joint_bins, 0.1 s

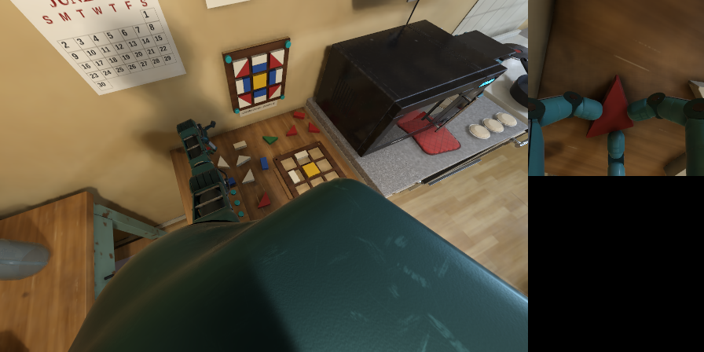R joints 20 44 46 -7 -50 -169, 633 -217 11, 0 0 -100, -88 48 -1, 30, tips 0 -25 136, 19 11 136, -20 12 136. Torso joints 726. Base. Head -46 62. Camera 74 -46 742, 32 -33 -89, -72 -69 0

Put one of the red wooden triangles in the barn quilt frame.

128 127 132 128 124 127 27 128 128 128 128 128 128 128 128 128 128 128 128 128 128 128
